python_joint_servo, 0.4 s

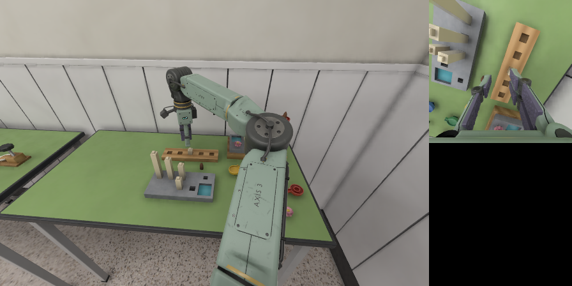R joints 32 107 -88 71 -74 98 -59, 827 52 125, -1 0 -100, 99 16 -1, 36. Torso joints 585. Base. Camera 243 -8 530, 80 -8 -59, -9 -100 0
arm.servo_j([0.558, 1.876, -1.532, 1.233, -1.285, 1.714, -1.028])
arm.gripper.move(0.036)
torso.move(0.585)
base.move(0.000, 0.000, 0.000)

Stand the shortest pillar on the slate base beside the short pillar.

arm.servo_j([0.497, 1.820, -1.606, 1.112, -1.328, 1.648, -0.801])
